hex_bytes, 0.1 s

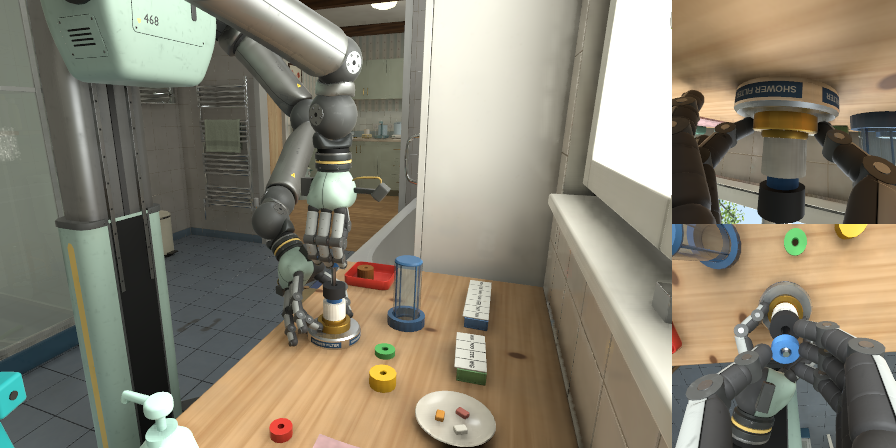R -4 230 664, 0 100 0, -38 0 -93, 23, tips 0 -20 145, 23 18 146, 0 21 147, -23 17 146. L -11 350 667, 53 62 -58, 74 0 67, 52, tips 0 37 144, 23 -78 145, 0 -33 146, -23 -78 145. Base. Camera 385, 0 25 97, 100 0 0

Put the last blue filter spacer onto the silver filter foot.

8097FD881800800800EFE800800800800800800800800800800800800800800800800800800B40800800800800800800800800800800800800800800800
